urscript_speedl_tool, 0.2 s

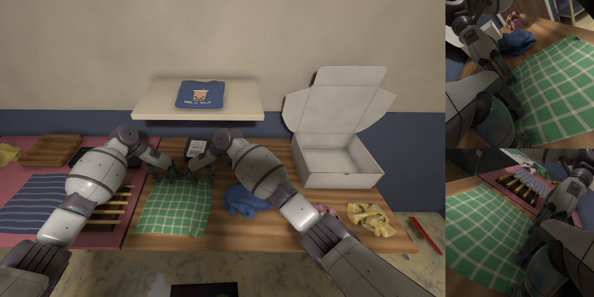R -93 704 547, 0 100 0, -100 0 0, 38, tips 21 25 154, 30 83 155, 6 84 154. L -255 703 556, 0 100 0, -100 0 0, 36, tips 21 -27 154, 30 -83 155, 6 -84 155. Base. Head 0 43. Camera 1504, 0 68 73, 100 0 0

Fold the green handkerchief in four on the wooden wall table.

speedl(in_tool([-0.002, 0.020, 0.000, 0.00, 0.00, 0.00]), a=5) # right
rq_move(196) # right
set_thumb([0.003, 0.015, -0.004]) # right
set_index([0.000, -0.017, 0.000]) # right
set_middle([0.000, -0.018, 0.000]) # right
speedl(in_tool([-0.004, -0.021, 0.000, 0.00, 0.00, 0.00]), a=5) # left
rq_move(199) # left
set_thumb([0.004, -0.011, -0.002]) # left
set_index([0.000, 0.021, 0.000]) # left
set_middle([0.000, 0.016, 0.000]) # left
set_base([0.000, 0.000, 0.00])
set_head([0.00, 0.00])
